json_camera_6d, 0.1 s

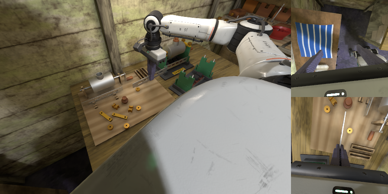R 29 -105 633, 0 64 77, -59 -62 51, 2. L -561 217 122, 0 64 77, 69 -55 46, 128. Base. Head -46 50. Camera 528, 0 -64 -77
{"right": {"position": [0.029, -0.105, 0.633], "rotation": [-0.804, 0.454, -0.384, -0.595, -0.618, 0.514], "gripper": 0.002}, "left": {"position": [-0.561, 0.217, 0.122], "rotation": [-0.719, -0.533, 0.445, 0.695, -0.552, 0.461], "gripper": 0.128}, "base": [0.000, 0.000, 0.000], "head": [-0.802, 0.874]}

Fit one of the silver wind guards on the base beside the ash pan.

{"right": {"position": [0.078, -0.124, 0.639], "rotation": [-0.794, 0.469, -0.388, -0.609, -0.607, 0.511], "gripper": 0.000}, "left": {"position": [-0.561, 0.217, 0.122], "rotation": [-0.719, -0.533, 0.445, 0.695, -0.551, 0.462], "gripper": 0.128}, "base": [0.000, 0.000, 0.000], "head": [-0.802, 0.874]}
